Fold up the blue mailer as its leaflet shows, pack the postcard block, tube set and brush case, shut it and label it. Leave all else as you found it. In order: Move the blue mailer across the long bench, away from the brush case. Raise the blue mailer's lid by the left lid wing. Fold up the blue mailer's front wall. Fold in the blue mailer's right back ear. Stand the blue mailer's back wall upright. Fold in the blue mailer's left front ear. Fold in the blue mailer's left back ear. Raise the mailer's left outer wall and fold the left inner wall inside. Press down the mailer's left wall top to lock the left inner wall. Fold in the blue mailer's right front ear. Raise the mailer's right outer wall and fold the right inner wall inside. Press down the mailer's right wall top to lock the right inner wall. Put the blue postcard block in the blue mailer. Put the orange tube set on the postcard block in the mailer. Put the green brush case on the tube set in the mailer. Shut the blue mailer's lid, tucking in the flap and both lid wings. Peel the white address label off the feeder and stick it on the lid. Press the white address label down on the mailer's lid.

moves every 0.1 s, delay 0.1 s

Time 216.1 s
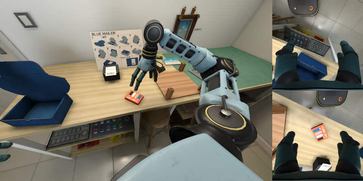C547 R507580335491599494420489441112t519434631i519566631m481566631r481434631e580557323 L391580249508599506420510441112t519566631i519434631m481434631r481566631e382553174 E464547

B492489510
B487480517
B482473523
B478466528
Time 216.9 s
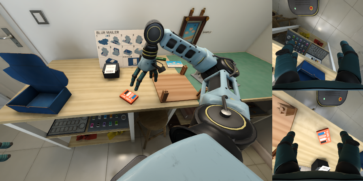C547 R508580335492599494420490441112t519434631i519566631m481566631r481434631e580557322 L391581249509599506420511441112t519566631i519434631m481434631r481566631e379553177 E464547

B464443548
B463441550
B463440551
B462439551
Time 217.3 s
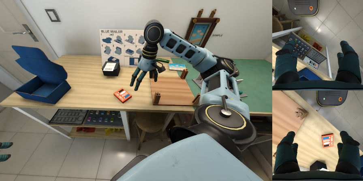C547 R508580335492599494420490441112t519434631i519566631m481566631r481434631e581557323 L391581249508599506420511441112t519566631i519434631m481434631r481566631e383553175 E464547

B462440550
B464441549
B465444547
B467448544
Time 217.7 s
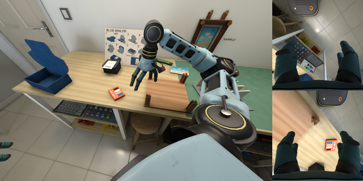C547 R508580336491599494420489441112t519434631i519566631m481566631r481434631e578557322 L391580249508599506420510441112t519566631i519434631m481434631r481566631e378553177 E464547

B470453541
B473457536
B476463531
B480469526
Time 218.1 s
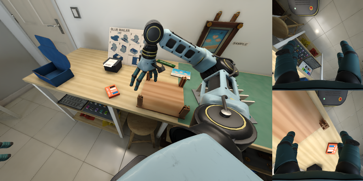C547 R508580336491599494420489441112t519434631i519566631m481566631r481434631e579557323 L391580249508599506420510441112t519566631i519434631m481434631r481566631e379553176 E464547

B485476521
B489484514
B494491508
hold
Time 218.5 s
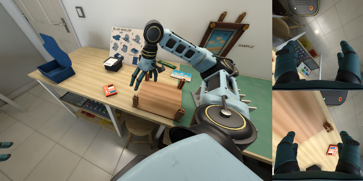C547 R507581335491599494420489441112t519434631i519566631m481566631r481434631e579557323 L391580249508599506420510441112t519566631i519434631m481434631r481566631e381553175 E464547

hold
hold
hold
hold
